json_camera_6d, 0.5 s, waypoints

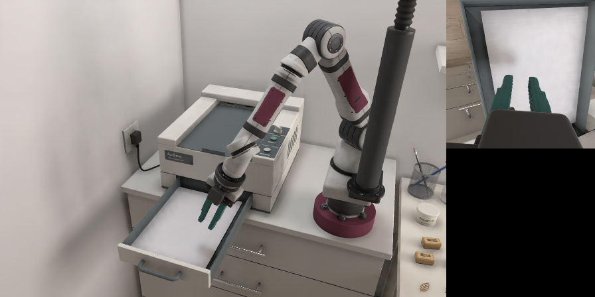R -39 180 1012, -34 74 58, -80 -55 24, 20. Camera 779, 0 -86 -51
{"arm": {"position": [-0.039, 0.180, 1.012], "rotation": [-0.498, 0.383, -0.778, -0.798, -0.553, 0.239], "gripper": 0.020}}

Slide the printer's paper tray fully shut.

{"arm": {"position": [-0.085, 0.213, 0.960], "rotation": [-0.649, 0.060, -0.759, -0.544, -0.734, 0.407], "gripper": 0.000}}
